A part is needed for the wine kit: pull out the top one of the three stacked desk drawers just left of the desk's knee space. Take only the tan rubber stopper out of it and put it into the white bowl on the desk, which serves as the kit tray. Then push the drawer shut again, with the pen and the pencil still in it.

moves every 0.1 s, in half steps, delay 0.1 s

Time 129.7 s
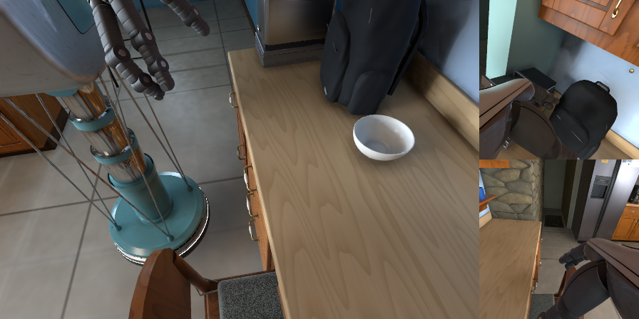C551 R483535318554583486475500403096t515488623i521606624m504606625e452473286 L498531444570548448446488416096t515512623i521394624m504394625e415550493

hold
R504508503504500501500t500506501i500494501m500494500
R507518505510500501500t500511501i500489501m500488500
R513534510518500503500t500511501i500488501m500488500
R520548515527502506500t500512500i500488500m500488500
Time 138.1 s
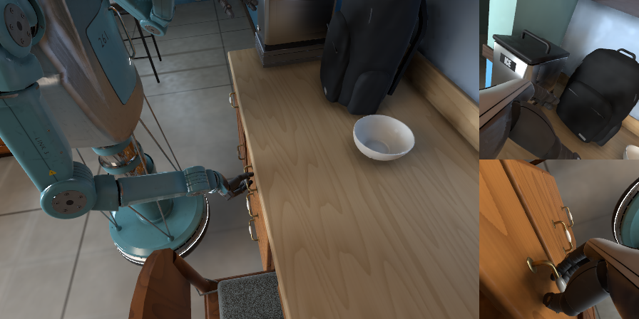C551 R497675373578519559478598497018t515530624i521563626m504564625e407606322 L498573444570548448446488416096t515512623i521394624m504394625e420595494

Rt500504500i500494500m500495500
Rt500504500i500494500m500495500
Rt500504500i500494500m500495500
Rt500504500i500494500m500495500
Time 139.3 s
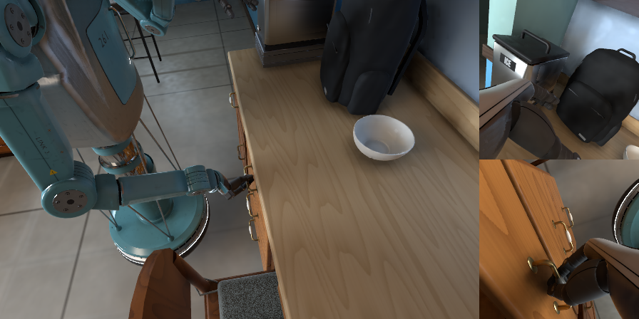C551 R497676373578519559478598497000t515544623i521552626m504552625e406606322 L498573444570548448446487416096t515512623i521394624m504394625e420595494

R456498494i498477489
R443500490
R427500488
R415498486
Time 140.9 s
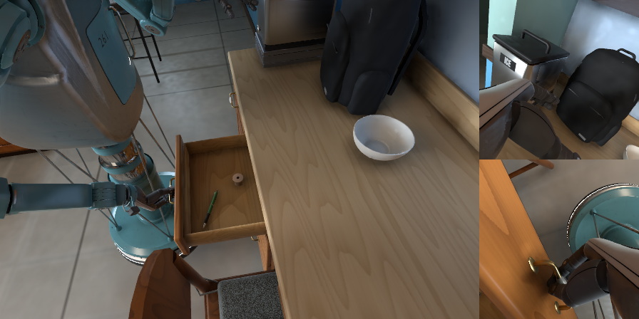C551 R434676363578519559478598497000t515544623i521551626m505551624e365586311 L498573444570548448446487416096t515512623i521394624m504394625e420595494

R480500495
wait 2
Rt504523488i497479490
Rt502512495i499490496m500496498
Rt499500500i499500500m500501500
Rt500499500i499501500
Rt500499500i500501500m500502500
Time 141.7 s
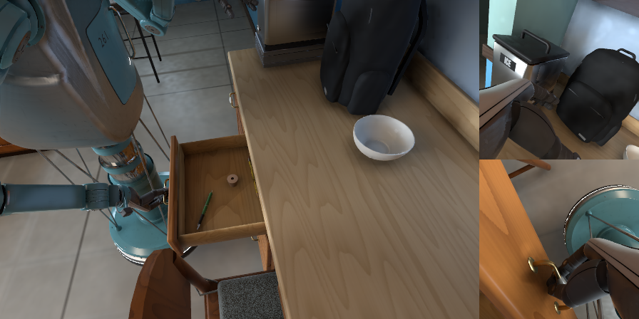C551 R431676363578519559478598497000t515543623i521553626m505552624e365585310 L498573444570548448446488416096t515512623i521394624m504394625e420595494

R498500498t500498500i500501500m500502500
Rt500497500i500503500m500503500
Rt500490500i500511499m500510500
Rt500484501i500512499m499519501
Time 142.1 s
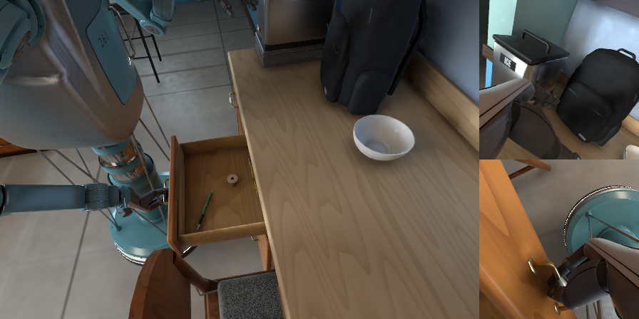C551 R431676363578520559478598497002t515539623i521556626m505556624e364585310 L498573444570548448446488416096t515512623i521394624m504394625e420595494

Rt500479501i500515499m499515500
Rt500480501i500519500m499518500
Rt501482500m499510500
Rt502484500
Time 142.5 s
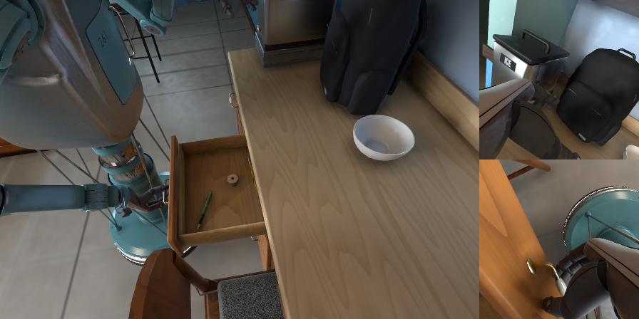C551 R431676363578520559478598496047t513516624i521578625m504578625e364585310 L498573444570548448446488416096t515512623i521394624m504394625e420595494

Rt503488500
Rt503491500m500501500
hold
hold
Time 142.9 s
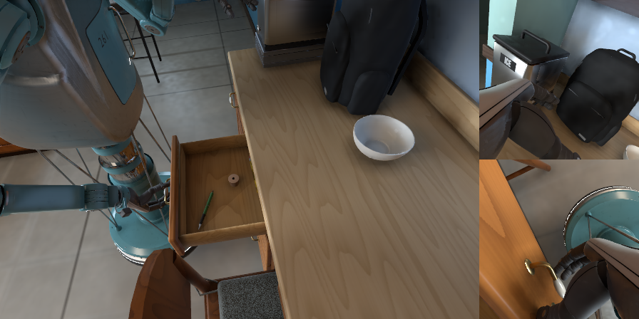C551 R431676363578519559478598497056t515508624i521580625m504580625e364585310 L498573444570548448446488416096t515512623i521394624m504394625e420595494

Rt502498500
Rt502499501
Rt502500501
R500498500t502501501
R498498498t502502500
R496500497t502502500
R495500495t501502500
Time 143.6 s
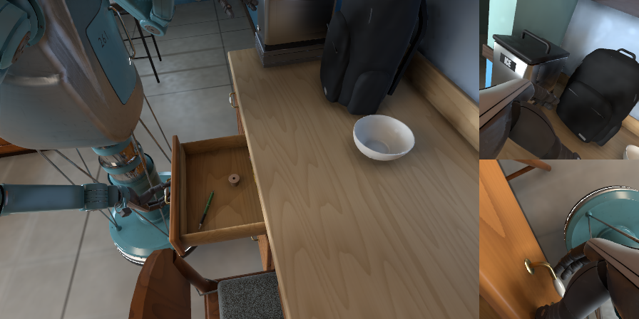C551 R431675362578519559479598497054t517510624i521580625m504580625e364585309 L498573444570548448446488416096t515512623i521394624m504394625e420595494

R489498492t499503500
R484496488
R478494485
R475494480
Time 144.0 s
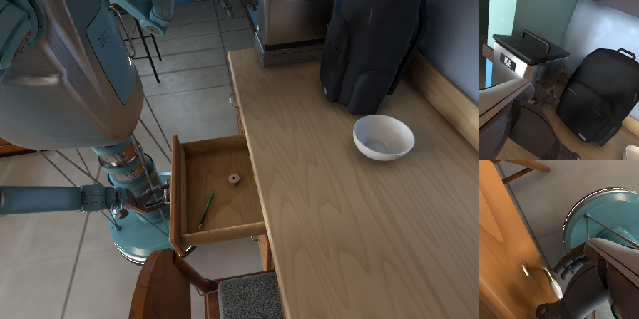C551 R428675360578520559478598497052t516513624i521580625m504580625e364582307 L498573444570548448446488416096t515512623i521394624m504394625e420595494

R473494480t499501500
R475482480496496497500
R478464481491490493500
R484448482486484488500
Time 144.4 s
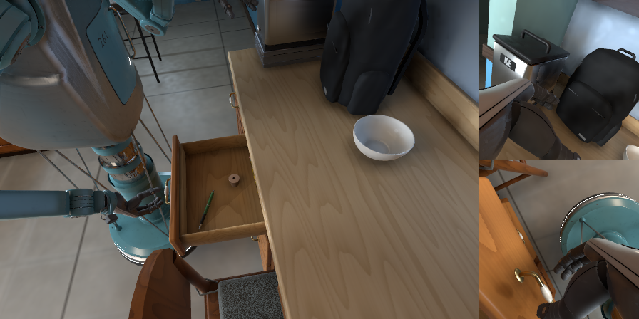C551 R423672356577520560480598494051t515513624i521580625m504580625e361577303 L498573444570548448446488416096t515512623i521394624m504394625e420595494

R488440482482480483500
R494438485480478481500
R500442488478476481500
R507448491479476479500
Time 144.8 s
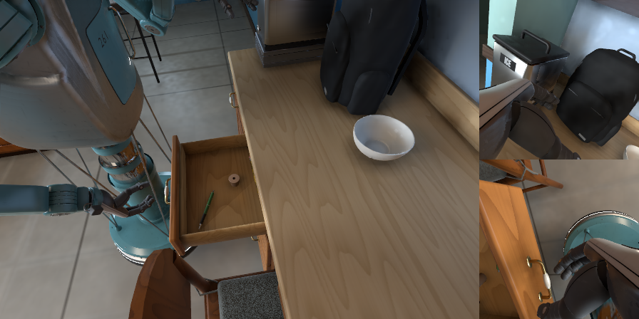C551 R420659353569520569493597479051t515513624i521580625m504580625e354566301 L498573444570548448446488416096t515512623i521394624m504394625e420595494

R513454494479478479500
R521460495480478481500
R527464498480478481500e489488508
R533470499478478481500
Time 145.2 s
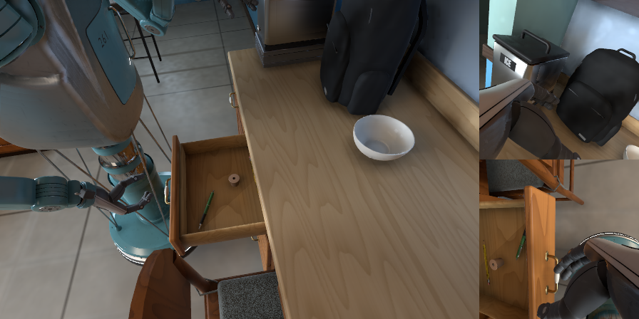C551 R423650352560523577511593464051t515513624i521580625m504580625e351561302 L498573444570548448446488416096t515512623i521394624m504394625e420595494

R536476501478478481500
R540482504478476481500
R544486504478476481500e505520509
R550488503478476481500e507526509
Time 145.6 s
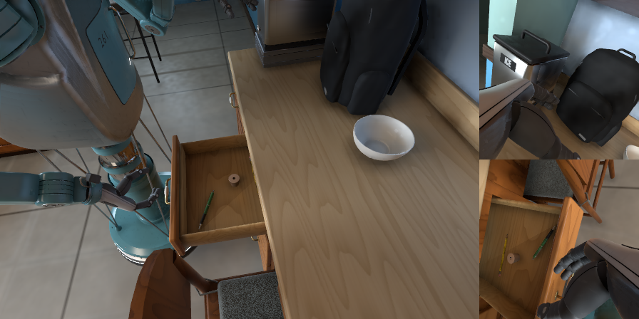C551 R431645352550528582531583453051t515513624i521580625m504580625e351563305 L498573444570548448446488416096t515512623i521394624m504394625e420595494

R552494505480478481500e513534510
R554498506480478481500e516540512
R556504506478476481500e521544511
R558508506478476481500e527548510
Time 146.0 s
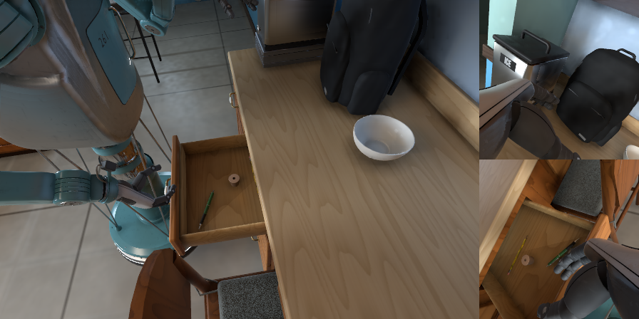C551 R441645354539535585550570448051t515513624i521580625m504580625e354572307 L498573444570548448447488416096t515512623i521394624m504394625e420595494

R560510506478478481500
R560512506478478481500
R559516508478476481500e544546502
R559520508478476481500
